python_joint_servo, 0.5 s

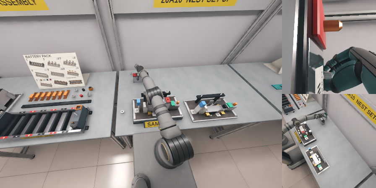R joints -12 79 -11 34 -15 -2 -16, 807 91 81, 64 -35 -69, 71 62 34, 17, tips 13 27 105, 19 56 106, 3 56 106. Torso joints 576. Base. Head -6 53. Camera 14 152 690, 60 -6 -80, -10 -100 0
arm.servo_j([-0.207, 1.372, -0.200, 0.590, -0.265, -0.029, -0.275])
arm.gripper.move(0.017)
arm.move_thumb(0.013, 0.027, 0.105)
arm.move_index(0.019, 0.056, 0.106)
arm.move_middle(0.003, 0.056, 0.106)
torso.move(0.576)
base.move(0.000, 0.000, 0.000)
head.move(-0.099, 0.920)

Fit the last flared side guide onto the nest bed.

arm.gripper.move(0.000)
arm.move_thumb(0.014, 0.037, 0.103)
arm.move_index(0.017, 0.040, 0.102)
arm.move_middle(0.004, 0.045, 0.105)
